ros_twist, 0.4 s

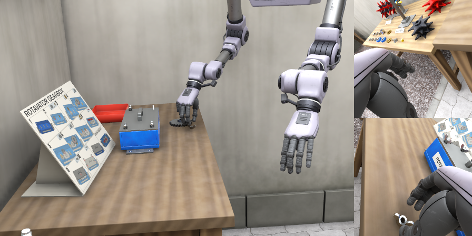R 240 -316 857, 0 0 -100, 100 -1 0, 34, tips 15 22 124, 23 71 125, 5 71 125, -11 40 66, -27 38 59. L 595 243 916, 0 0 -100, -100 0 0, 96, tips 15 12 123, 26 -105 124, 5 -106 125, -16 -106 122, -40 -102 103. Base. Camera 1624 567 1369, -79 -54 -29, -55 83 -5

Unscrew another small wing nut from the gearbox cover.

right_twist: {linear: {x: 0.075, y: -0.157, z: 0.166}, angular: {x: 0.00, y: 0.00, z: -0.56}}
right_gripper: {position: 0.034}
right_thumb: {thumb_x: 0.000, thumb_y: 0.000, thumb_z: 0.000}
right_index: {index_x: 0.000, index_y: 0.000, index_z: 0.000}
right_middle: {middle_x: 0.000, middle_y: 0.000, middle_z: 0.000}
right_ring: {ring_x: 0.000, ring_y: 0.000, ring_z: 0.000}
right_little: {little_x: 0.000, little_y: 0.000, little_z: 0.000}
left_twist: {linear: {x: 0.000, y: 0.000, z: 0.000}, angular: {x: 0.00, y: 0.00, z: 0.00}}
left_gripper: {position: 0.096}
left_thumb: {thumb_x: 0.000, thumb_y: 0.000, thumb_z: 0.000}
left_index: {index_x: 0.000, index_y: 0.000, index_z: 0.000}
left_middle: {middle_x: 0.000, middle_y: 0.000, middle_z: 0.000}
left_ring: {ring_x: 0.000, ring_y: 0.000, ring_z: 0.000}
left_little: {little_x: 0.000, little_y: 0.000, little_z: 0.000}
cmd_vel: {linear: {x: 0.000, y: 0.000}, angular: {z: 0.000}}
